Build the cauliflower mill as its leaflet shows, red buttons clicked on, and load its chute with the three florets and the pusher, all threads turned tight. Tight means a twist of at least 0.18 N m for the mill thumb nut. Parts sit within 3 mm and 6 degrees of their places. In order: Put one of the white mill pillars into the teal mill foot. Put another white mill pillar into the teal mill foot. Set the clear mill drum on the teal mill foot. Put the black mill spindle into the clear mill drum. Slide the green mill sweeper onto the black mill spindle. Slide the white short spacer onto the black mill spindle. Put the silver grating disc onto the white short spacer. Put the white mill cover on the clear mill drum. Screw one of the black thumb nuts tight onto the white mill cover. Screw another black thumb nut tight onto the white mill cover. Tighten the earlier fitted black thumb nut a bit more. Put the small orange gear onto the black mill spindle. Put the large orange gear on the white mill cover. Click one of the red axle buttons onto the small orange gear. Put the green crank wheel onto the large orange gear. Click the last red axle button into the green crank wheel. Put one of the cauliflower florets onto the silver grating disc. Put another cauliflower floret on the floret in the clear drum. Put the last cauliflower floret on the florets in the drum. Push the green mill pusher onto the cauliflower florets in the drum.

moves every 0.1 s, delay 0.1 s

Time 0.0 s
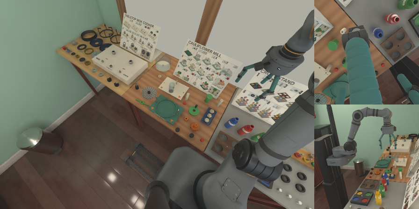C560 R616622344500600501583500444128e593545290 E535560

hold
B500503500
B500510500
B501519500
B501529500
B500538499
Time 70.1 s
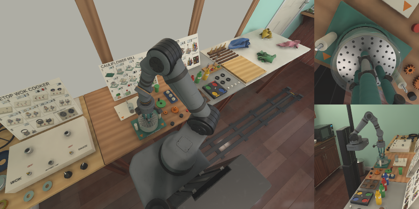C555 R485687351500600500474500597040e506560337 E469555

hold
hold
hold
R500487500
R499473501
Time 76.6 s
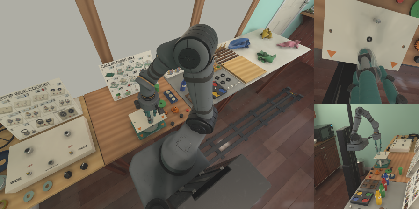C555 R490663341500600500506500600042e525544323 E469555

R500510499
R500511500
R500511501
R500507500
hold
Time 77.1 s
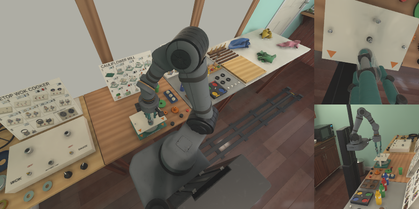C555 R490669341500600500506500600042e520547325 E469555

hold
hold
R500501500500500500516
hold
hold
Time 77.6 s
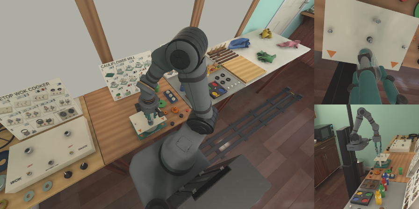C555 R490669341500600500506500600046e520547325 E469555

hold
hold
hold
hold
hold
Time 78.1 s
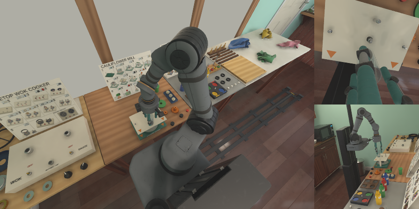C555 R490669341500600500506500600058e520547325 E469555

R500487500
R500475500
R501470501500498500500
R505471501500496500500
R514477504500488500500
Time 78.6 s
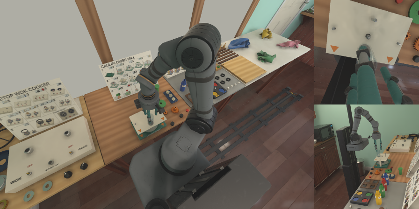C555 R491658341499600500503500600058e529543321 E469555

R525486506500478499490
R538498509500467499500
R545507511500460500500
R547516511500459500500e517506494
R544523510500461499500e511509500
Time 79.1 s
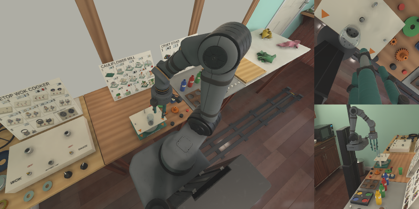C555 R508657346499600500452499588048e539541318 E469555

R540530508500465499500e503509512
R533536509501470500500e499512521
R526543508501476500500e494517529
R520546504501482499500e489524533
R513547502501489499500
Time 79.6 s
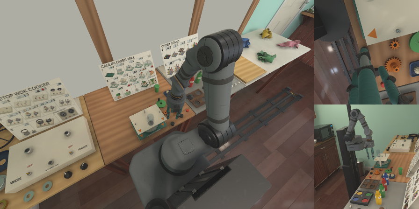C555 R527678350499600500412500547048e539550330 E469555

R506546501501494500500
R501538502
R500528501
R500515500
hold
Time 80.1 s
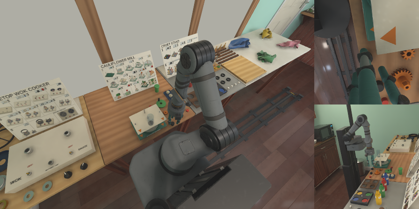C555 R529696351500600500409500542048e534563342 E469555

hold
hold
hold
hold
hold
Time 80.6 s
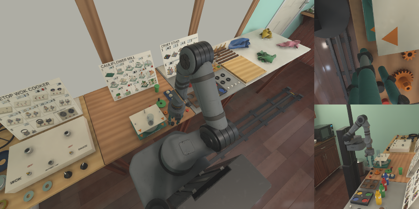C555 R529696351500600500409500543048e533564342 E469555

R499500500
R499501500
R500510501500502500500
R500519502500505500500
R500523502499505500500
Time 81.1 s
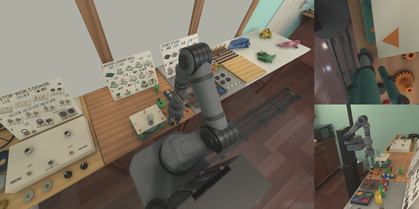C555 R528699351500600500410500545048e533565343 E469555

R500520501500504500500
R500512500
R500504500
hold
R500500500500500500466
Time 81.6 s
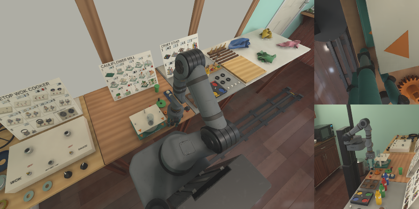C555 R528706351500600500413500549048e531573347 E469555

hold
hold
hold
hold
hold
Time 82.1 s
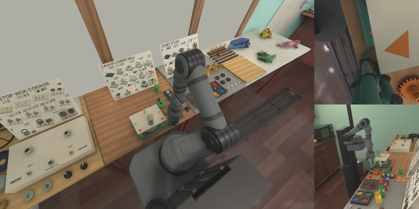C555 R528706351500600500413500549028e531573347 E469555

hold
hold
hold
hold
R500485500
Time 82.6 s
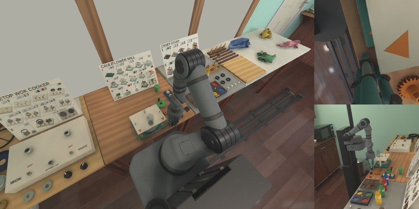C555 R528706351500600500413500549026e531573347 E469555

R500472500
R500471500
R501476500
R500478500
R501479501
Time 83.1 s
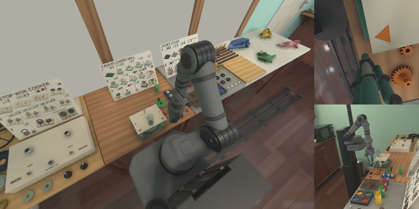C555 R528693352500600501413499549026e534563341 E469555

R500478500500499500500
R493468503500496500500
R484458507500492500500
R475456511499487500500
R468459514499483500500
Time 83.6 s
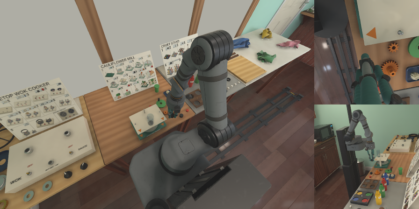C555 R524676353499600501409499541026e538551331 E469555

R465466516499481499500
R464474516500481500500
R468485514500483500500
R474495512500486500500
R484507507500492500500
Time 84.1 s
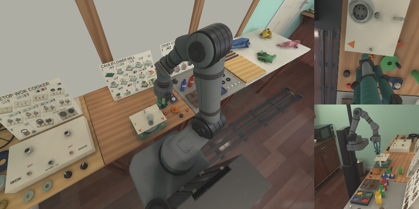C555 R506662361500600500400500508026e532546330 E469555

R493516503
R499513501501499501500
R501505500
hold
hold
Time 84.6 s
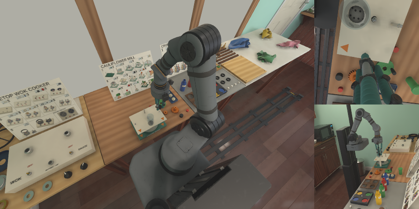C555 R504666362499600500400499505026e529548333 E469555

R500510501500489500500
R500520501500479500500
R500524500500475500500
R500522500500477500500
R500517500500485500500
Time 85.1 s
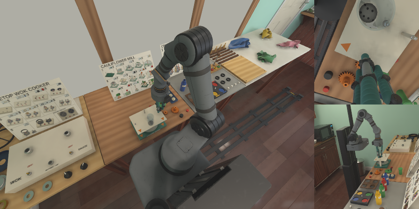C555 R504676362500600500404500472026e525552338 E469555

R500511500
R500509500
R500508500
R500505500
hold
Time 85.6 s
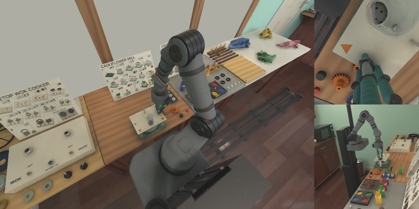C555 R504680362500600500405500468026e523554341 E469555

hold
R500502500500522500500
R500502500500544500500
R500502500500553500500e503503498
R500502500500553500500
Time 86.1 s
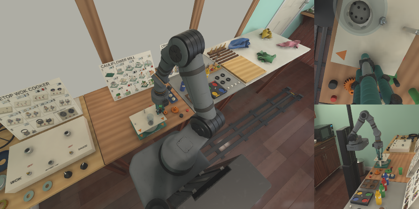C555 R504680363500600500400500508026e523554341 E469555

R500502499500553500500
R499502500500554500500
R499502500500554500500
R499502500500554500500
R499502500500554500500
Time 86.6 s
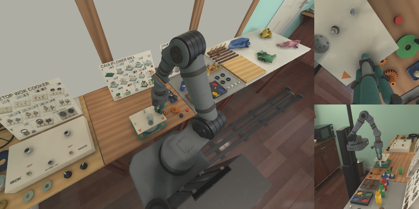C555 R504680363500600500451499587026e523555340 E469555

R499502500500554500500
R499502500500554500500
R499502500500554500500
R499502500500553500500
R499502500500553500500
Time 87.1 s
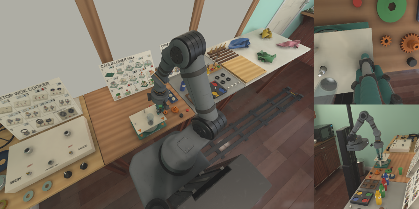C555 R504680363500600500554500584026e523555340 E469555

R499502500500554500500
R499502500500554500500
R499502500500554500500
R499502500500554500500
R499502500500554500500
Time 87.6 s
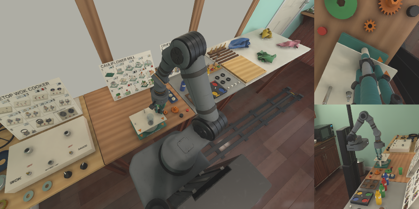C555 R504680362500600500599500511026e524555339 E469555

R499502500500554500500
R499502500500554500500e507511488
R499502500500554500500
R500502500500554501500
R499502500500554500500
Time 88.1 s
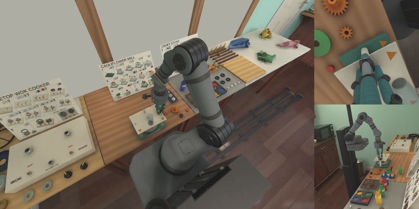C555 R504680363500600500564500423026e525559337 E469555

R499502500500554500500
R499502500500554500500
R500502500500554500500
R500502500500554500500
R500502500500553499500
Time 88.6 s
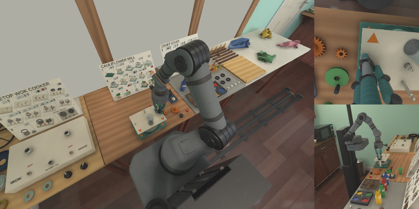C555 R504680362499600500461500408026e527559335 E469555

R500502500500550499510
R500502500500532500500
R500502500500512500500
hold
hold
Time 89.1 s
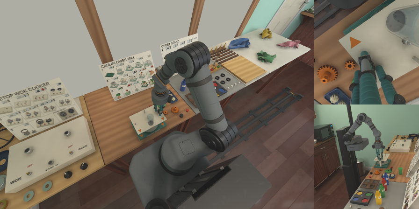C555 R504681362499600500423499436036e527560334 E469555

hold
R499500500500478500500
R500500500500456500500
R500500500500447500500
R500500500500446500500
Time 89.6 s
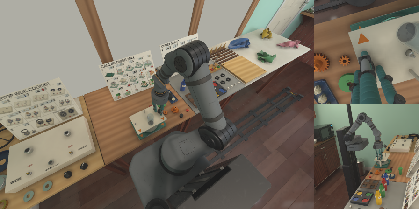C555 R504681362499600500465500406036e527559335 E469555

R500500500500446500500
R500500500500446500500
R500500500500446500500
R500500500500446500500
R500500500500447500500e499500501
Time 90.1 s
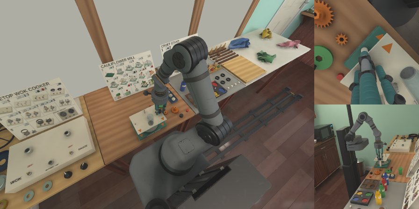C555 R504681362499600500560500420036e525558338 E469555

R500500500500447500500
R500499500500446500500
R500499500500446500500
R500500500500446500500
R500501500500447500500
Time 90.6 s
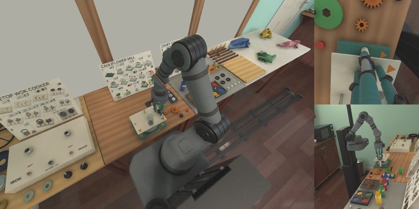C555 R504681362500600500600500508036e525557338 E469555

R500500500500447500500
R500500500500446500500e500501499
R500500500500446500500
R500500500500446500500
R500500500500446500500
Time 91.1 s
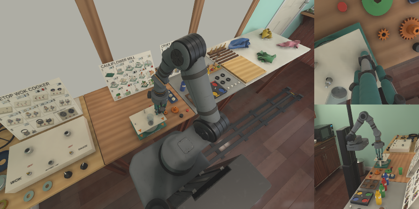C555 R504681362500600500556500583036e524556339 E469555

R499500501500446500500
R500500500500447500500
R500500499500447500500
R501500499500446500500
R500500500500446500500e501499500
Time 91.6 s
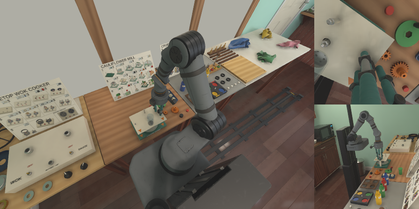C555 R504681362499600500452499588036e523555341 E469555

R500500501500447500500
R500500500500446500500
R500500500500446500500
R500500500500446500500
R500500500501446500500
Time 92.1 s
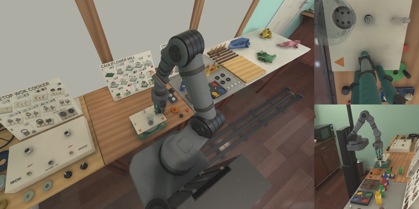C555 R504681362499600500401499517036e523555341 E469555

R500500500501450500500
R500500500500469500500
R500500500500489500500
hold
R501500500500500500478
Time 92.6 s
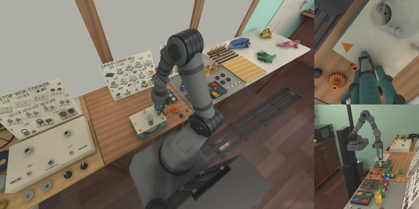C555 R504681362499600500409499459036e522554342 E469555

hold
R500500500
hold
hold
hold
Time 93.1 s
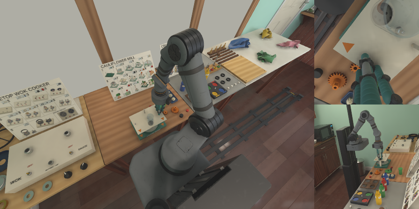C555 R504681362499600500409499460026e522554342 E469555

hold
hold
R499500500500522500500e503502497
R499500500500545500500
R499500500500554500500
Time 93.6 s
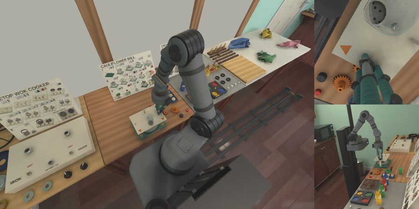C555 R504681362499600500402499480026e522554341 E469555

R499500500500554500500
R499500500500554500500
R499500500500554500500
R499500500500553500500
R499500500500553500500e503502498
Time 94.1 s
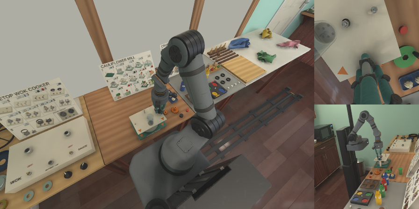C555 R504681362499600500438499579026e523555341 E469555

R499500500500554500500
R499500500500554500500
R499500500500554500500
R500500500500554500500
R500500500500554500500
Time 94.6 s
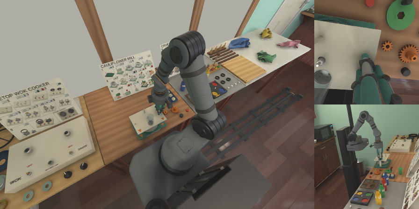C555 R504680362500600500533500594026e523555340 E469555

R500500500500554500500e502503496
R500500500499554500500
R500500500500554500500
R500500500500554500500
R500500500500554500500
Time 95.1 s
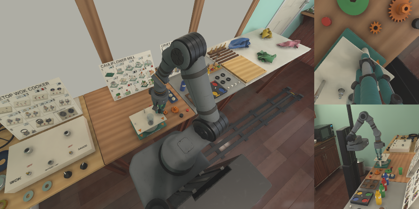C555 R504680362500600500595500533026e524556339 E469555

R500500500500554500500e501503498
R500500500500554500500
R500500499500554500500
R500500500500554500500e502503497
R500500499500554500500
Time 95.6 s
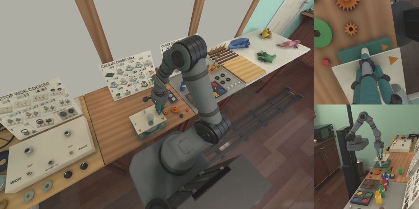C555 R504681362500600500578500438026e525557338 E469555

R500500499500553500500
R500500499500553500500
R499500500500554500500e502504496
R499500500500554500500
R499500500500554500500
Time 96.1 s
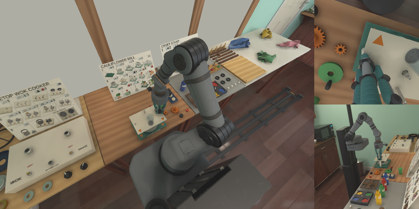C555 R504681362500600500490500400026e526558336 E469555

R499500500500554500500
R499500500500550500510
R499500500500531500500
R499500500500512500500
hold
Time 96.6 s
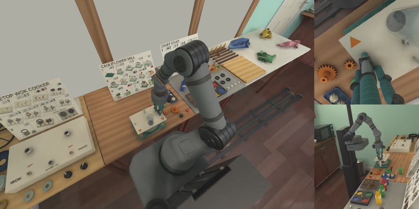C555 R504681362500600500423500436035e527559335 E469555

hold
hold
R501500500500477500500
R500500500500455500500e500500500
R500500500500446500500
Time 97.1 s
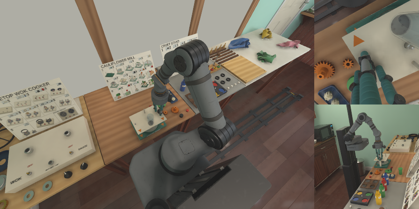C555 R504681362500600500447500415036e527559335 E469555

R500500500500446500500
R500500500500446500500
R500500500500446500500
R500500500500446500500
R500500500500446500500
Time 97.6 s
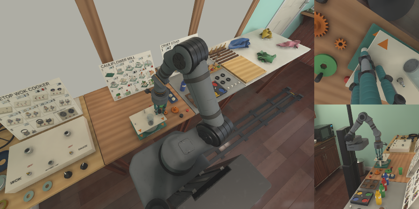C555 R504681362499600500543501410036e525558337 E469555

R500500500500446500500
R500500500500446500500e500500500
R500500500500446500500
R500500499500446500500
R500500500500446500500
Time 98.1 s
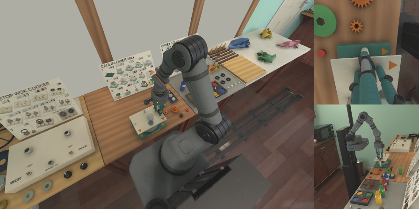C555 R504681362499600500599501488036e525557338 E469555

R500501501500446500500
R500500500500446500500
R500500500500446500500
R500500500500446499500
R500500500500446499500e498499500
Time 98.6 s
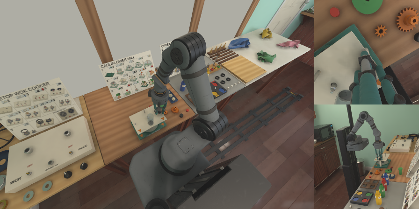C555 R504681362499600500563500577036e523556340 E469555

R499500500500446500500
R500500500500446500500
R500500500500446500500
R500500500500446500500
R500500500500446500500
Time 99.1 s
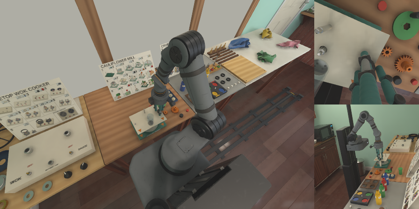C555 R504681362499600500468499595036e523555340 E469555

R501500500500446500500e501501501
R500500500500446500500
R500500500500446500500
R500500500500446500500
R500500500500445500500
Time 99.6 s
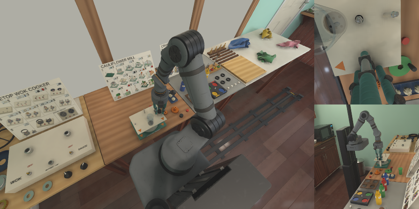C555 R504681362499600500403499524036e523555341 E469555

R500500500501446500500
R500500500501450500500
R500500500500468500500
hold
hold
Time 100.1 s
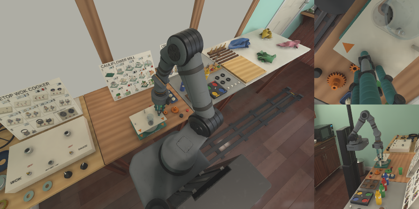C555 R504681362499600500410499457036e522554342 E469555

R500500500500500500478
hold
hold
hold
hold
